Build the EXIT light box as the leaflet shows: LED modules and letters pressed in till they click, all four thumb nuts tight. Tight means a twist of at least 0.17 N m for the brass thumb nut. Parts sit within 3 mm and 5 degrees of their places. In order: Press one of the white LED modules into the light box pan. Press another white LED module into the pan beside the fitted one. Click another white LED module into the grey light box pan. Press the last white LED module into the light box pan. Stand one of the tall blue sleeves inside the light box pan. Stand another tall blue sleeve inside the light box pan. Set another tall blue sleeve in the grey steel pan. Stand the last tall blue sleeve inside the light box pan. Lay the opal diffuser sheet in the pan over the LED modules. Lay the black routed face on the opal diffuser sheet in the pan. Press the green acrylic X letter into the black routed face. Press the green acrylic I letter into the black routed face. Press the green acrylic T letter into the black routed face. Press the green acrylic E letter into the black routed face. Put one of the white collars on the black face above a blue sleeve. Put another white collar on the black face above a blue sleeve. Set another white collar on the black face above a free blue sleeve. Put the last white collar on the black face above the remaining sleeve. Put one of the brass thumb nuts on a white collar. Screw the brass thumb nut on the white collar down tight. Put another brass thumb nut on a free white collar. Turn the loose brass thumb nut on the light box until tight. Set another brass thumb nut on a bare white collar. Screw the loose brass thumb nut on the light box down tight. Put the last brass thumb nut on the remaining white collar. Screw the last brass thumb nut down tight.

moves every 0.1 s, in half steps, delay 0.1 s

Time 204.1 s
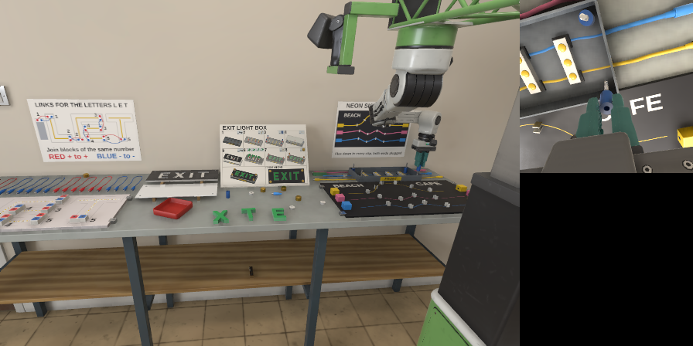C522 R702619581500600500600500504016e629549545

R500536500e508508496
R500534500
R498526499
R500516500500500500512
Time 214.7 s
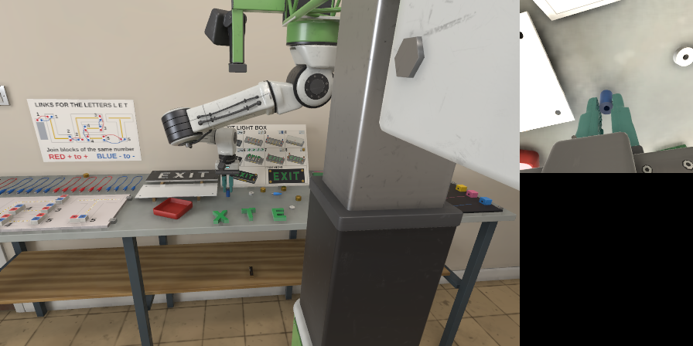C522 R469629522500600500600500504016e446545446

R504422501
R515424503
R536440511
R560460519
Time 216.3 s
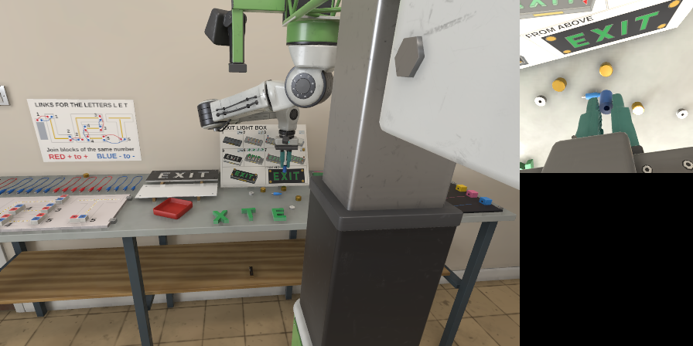C522 R533608542500600500600500504016e462546501

R607500533
R607500533
R607498533e590502570
R609498534e593498565
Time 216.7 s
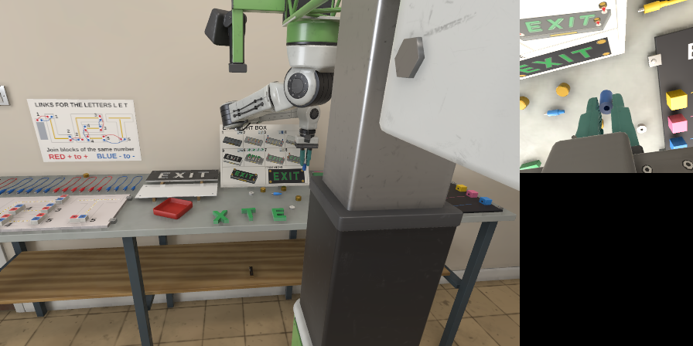C522 R556608550500600500600500504016e480549519

R607498533e597496558
R607500533
R606500535
R607500536
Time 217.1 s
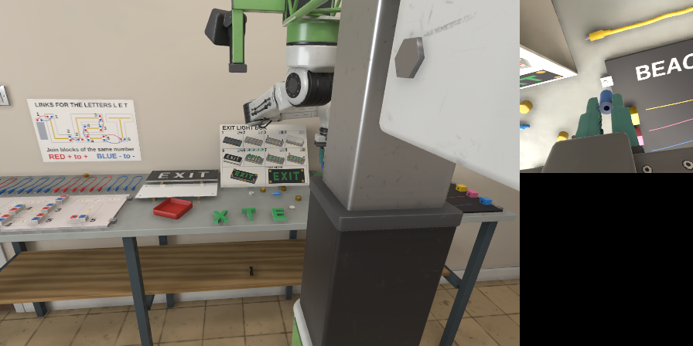C522 R579608557500600500600500504016e501548532

R609498534e606490530
R607498533e607482526
R606498535e609482517
R606500535e612484509
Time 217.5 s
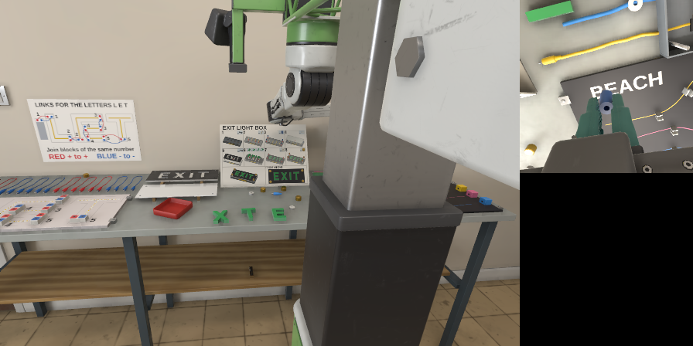C522 R602608564499600499600501504016e524546538

R600498533
R588498529
R564498524
R540500517
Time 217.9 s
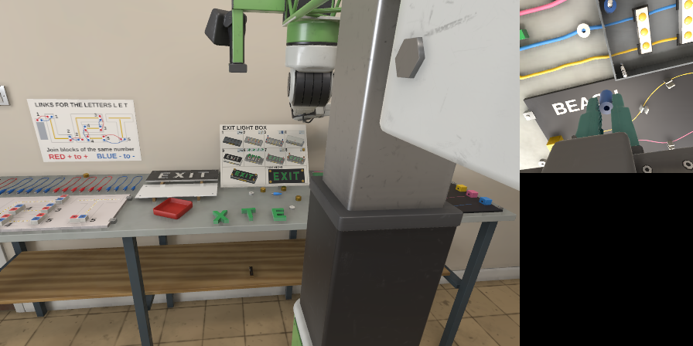C522 R623608571499600499600501504016e548543539

R517498507
R505498504
hold
hold
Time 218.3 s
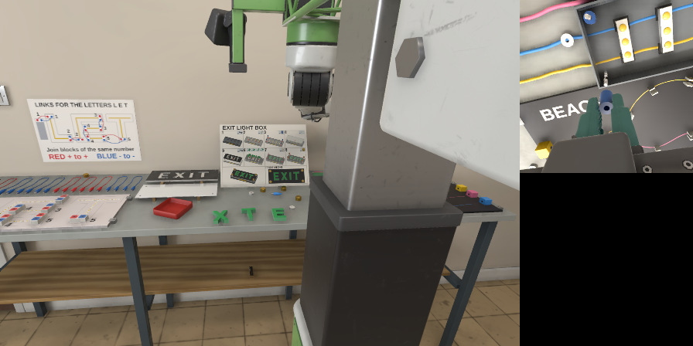C522 R629608573500600500600500504016e554542538

R498504499
R498512499
R499522502
R499526502
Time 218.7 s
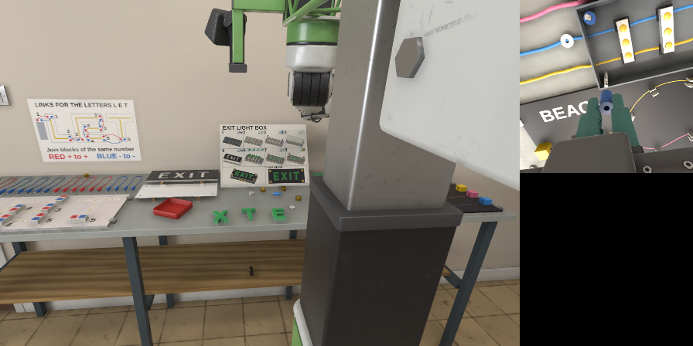C522 R629610573500600500600500504016e554543538

R500526500
R500520500
R500514500
R500512500
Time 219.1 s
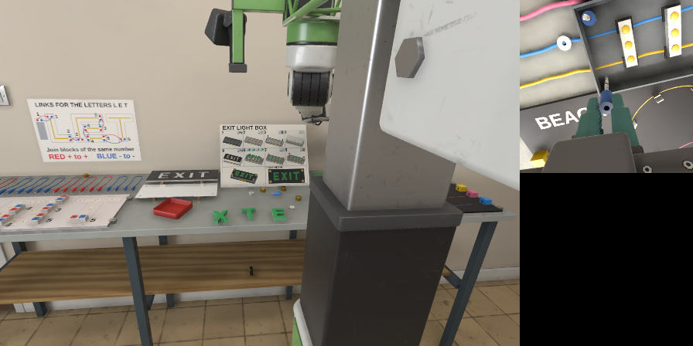C522 R629615573500600500600500504016e555545537

R501508498
R501506498
hold
hold
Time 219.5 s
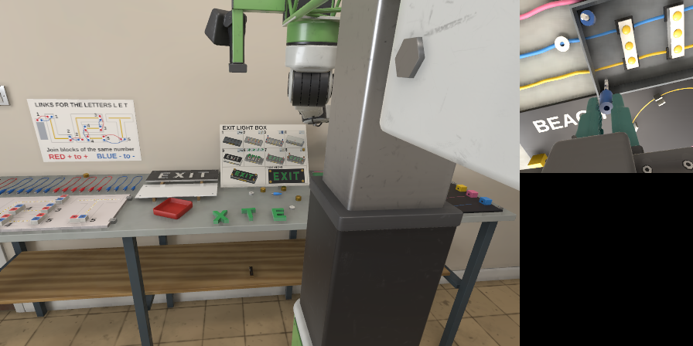C522 R629617573500600500600500504016e556546537

hold
R498504499
R498512499
R500524500
R500532500e508508496
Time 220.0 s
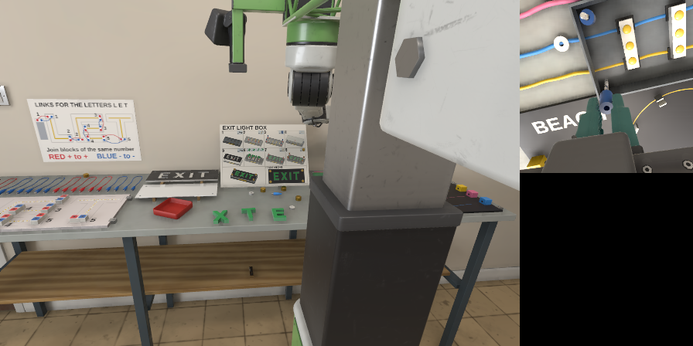C522 R629618573500600500600500504016e556547536

R500536500
R499534502
R500526500
R500518500500502500512
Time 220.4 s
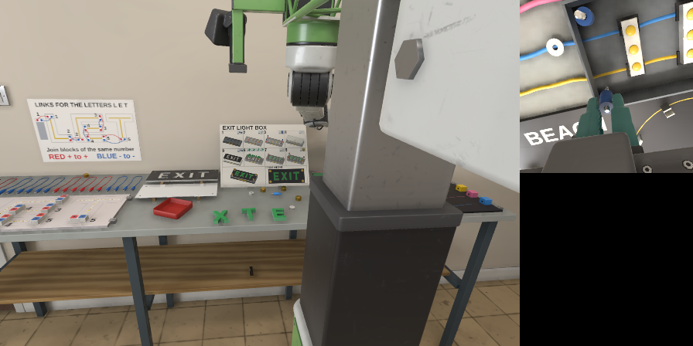C522 R629626573500600500600500504016e558550535

R500508500
hold
hold
hold
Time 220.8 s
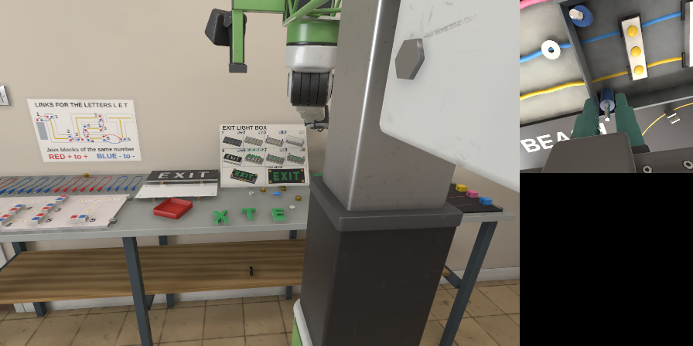C522 R629628573500600500600500503027e558551534

hold
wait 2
R500488500
R500474500
R498454499
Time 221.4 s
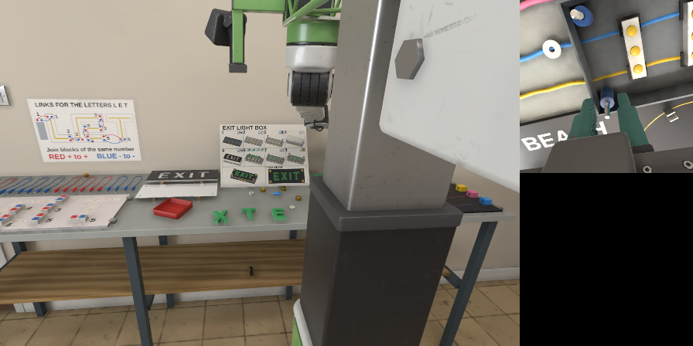C522 R629627573500600500600500503028e558550534

R495442496500502503532
R484444495501508506500
R471456492500516510500
R457476488499524514500e476478512
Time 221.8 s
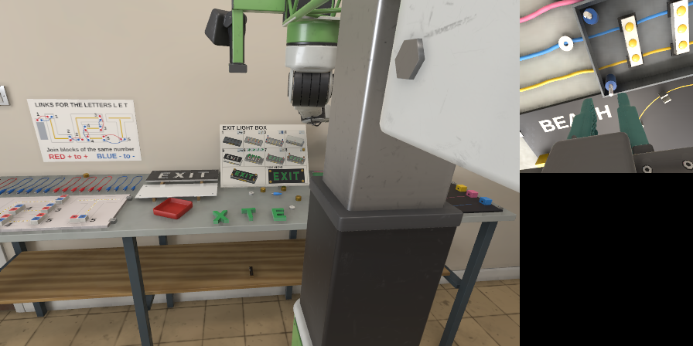C522 R626615573497600501600503499028e555546537

R451488486501528518500
R446494486502530521500
R446496483503532520500
R443496486505532521500
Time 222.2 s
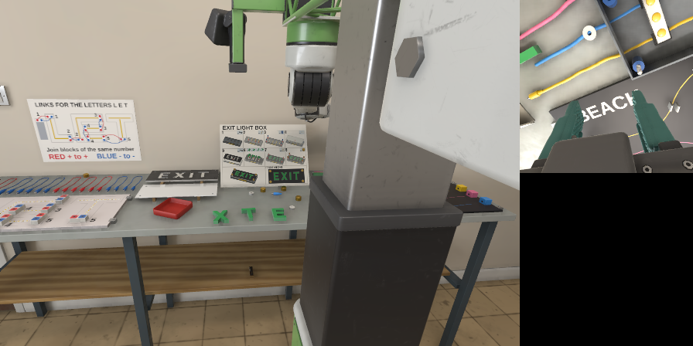C522 R617613570486599503597514481060e549542539

R445496487506530519500
R446496486506530519500e470482508
R446496486508532520500e470478508
R447496488510532520500e468480507
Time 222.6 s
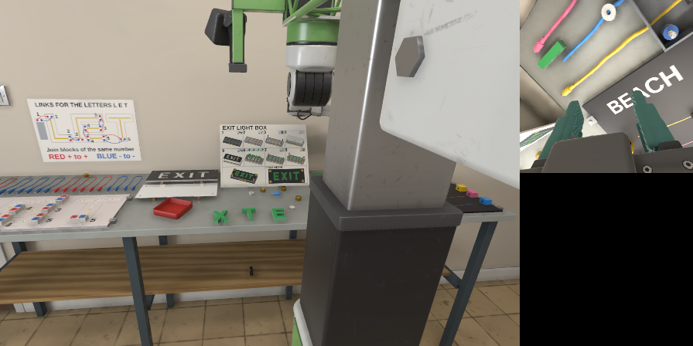C522 R604612567473595514586531458060e542540541

R447496488510530517500e464482506
R449494488511530515500e466480505
R449494488513530517500e469478505
R448494490513532517500e468478504
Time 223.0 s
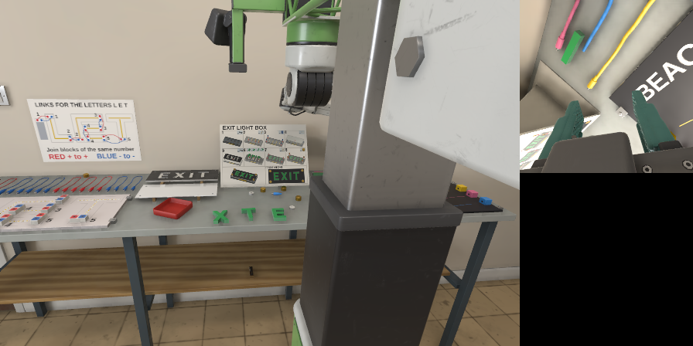C522 R593611564466590529569545443060e534536542

R448496490514532515500e468472504
R451494489515530513500e466474503
R452494488515530513500e469474502
R451494489516532512500e470472500
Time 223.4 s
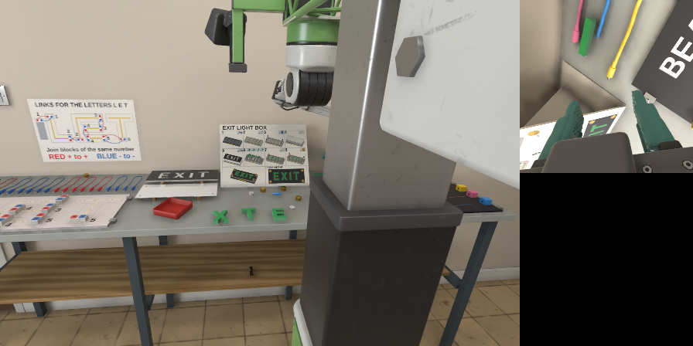C522 R582610562466582546549558435060e527530543

R451494489517532510500
R454494489517530510500
R454494489519530509500
R454494489520530507500
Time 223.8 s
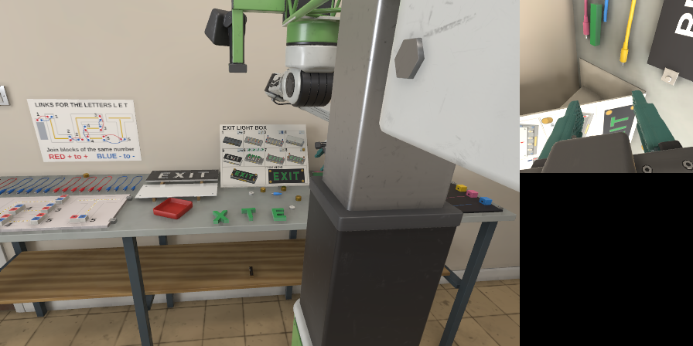C522 R572609560473572564529569434060e520525543

R454494489518530506500
R458492489518530506500e478472496
R464494489516526505500
R474496491512518504500
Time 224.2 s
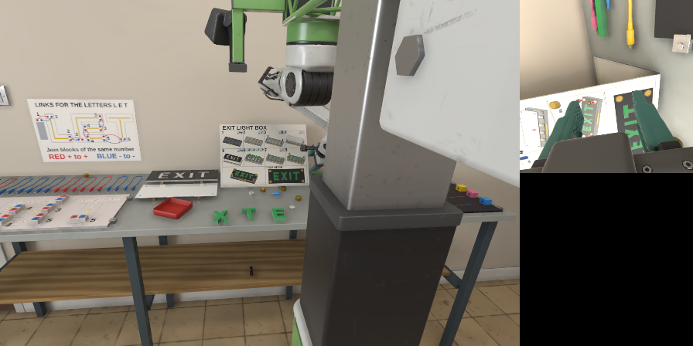C522 R562608557486561578511579440060e514519542

R483498493507512500500
R492496497
hold
hold
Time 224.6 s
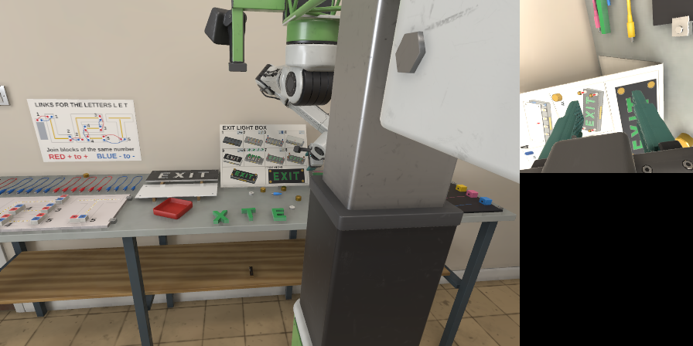C522 R559607556492558581506582443060e511517541

hold
R500500500 B500502500
B499504500
B497507500
B495511500
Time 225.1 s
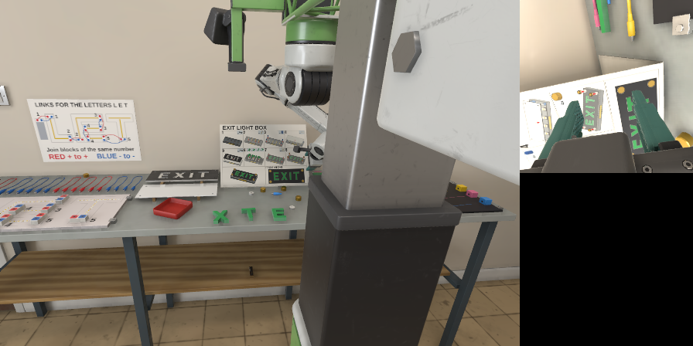C522 R558608556492558581506582443060e511517541

B494515500
B492519500
B491522500
B490525500
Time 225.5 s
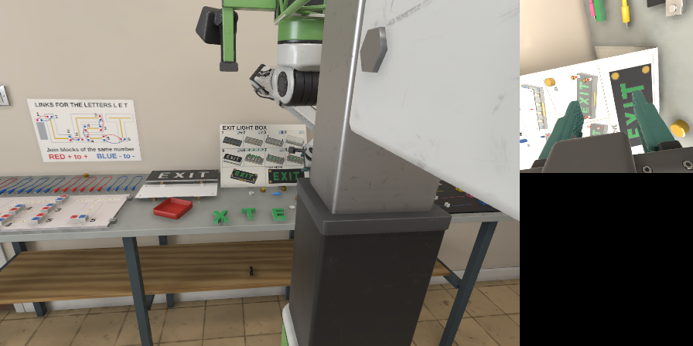C522 R552608553492558581506582443060e504517537

B488529500
B486532500
B485535500
B485538500
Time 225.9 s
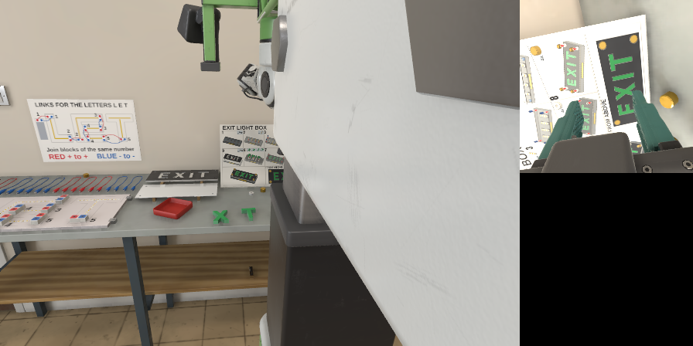C522 R540608546492558581506582443060e492517531

B484540501
B482542501
B481545500
B481547500
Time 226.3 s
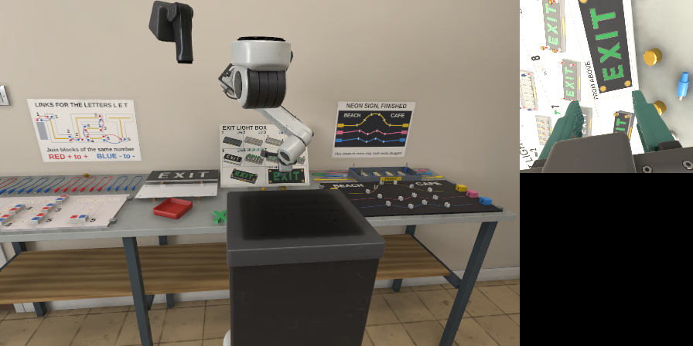C522 R523608537492558581507582443060e475517522

B481547500
B480548500
B479550500
B479550500
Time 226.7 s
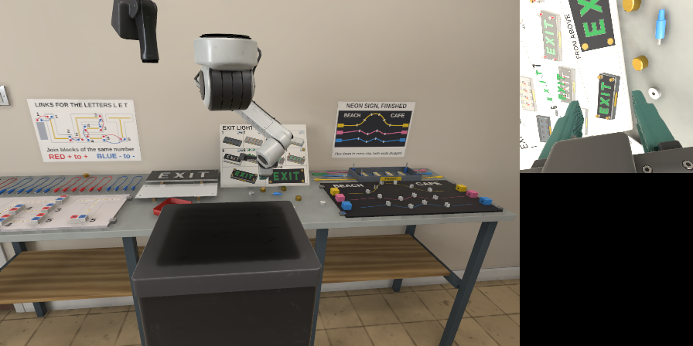C522 R505608527492558581506582443060e455517511

B480550501
B480550501
B479550500
B479550500
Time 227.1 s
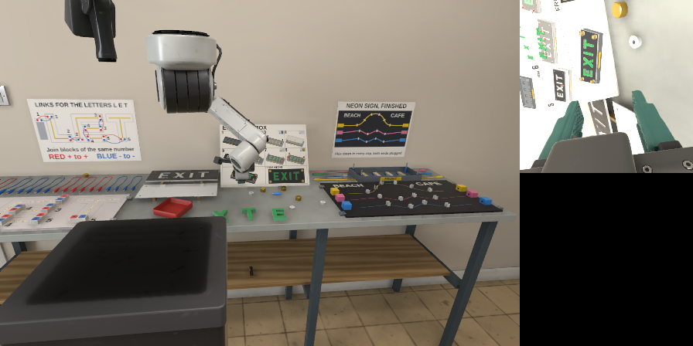C522 R481608514492558581507582443060e433517499

B480548500
B481547500
B482546500
B482544500
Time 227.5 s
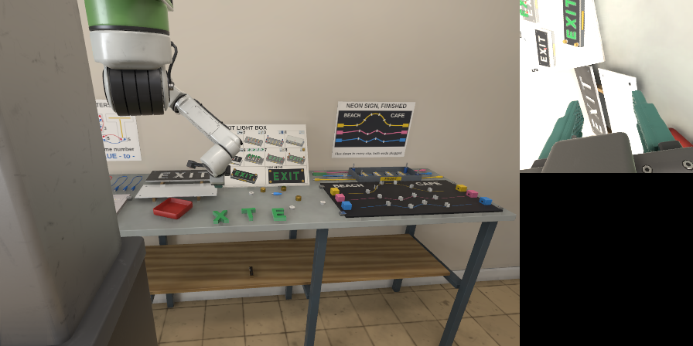C522 R460608503491558581507582443060e412517488

B483541501
B484539501
B485537500
B486534500
